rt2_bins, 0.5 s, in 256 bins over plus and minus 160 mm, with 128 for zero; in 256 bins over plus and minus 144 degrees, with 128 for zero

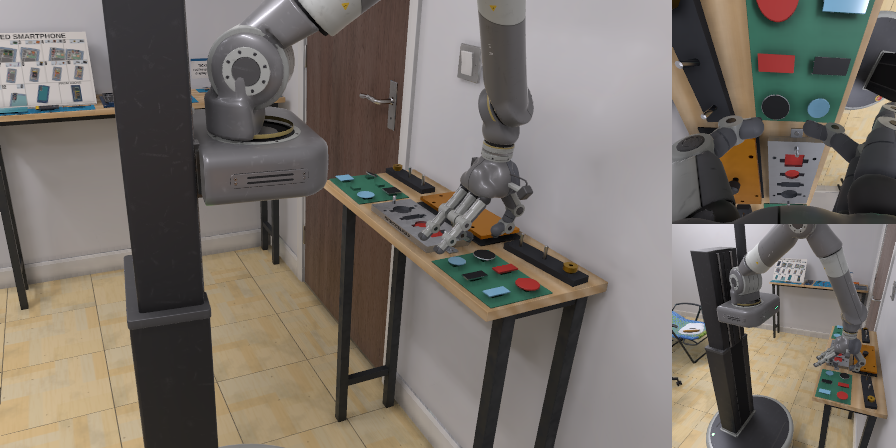R 536 38 905, -1 5 -100, -100 -10 1, 48, tips 0 -37 158, 30 123 159, 0 34 161, -30 121 160. Base. Camera -132 -935 1427, 31 86 -40, 95 -32 3

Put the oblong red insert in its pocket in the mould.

0 142 81 114 126 128 128 174 128 128 128 128 129 127 128 128 128 128 128 128 128 128 128
